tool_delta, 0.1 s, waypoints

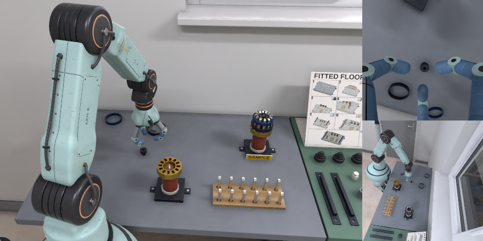R -128 772 873, 0 100 -1, -99 0 11, 42, tips 0 -29 133, 25 14 132, -25 15 133. Base. Camera 1755, 0 62 79, 100 1 0

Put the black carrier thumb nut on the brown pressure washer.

R468524524500499468501t500499499i500500500m500500500 B500500500
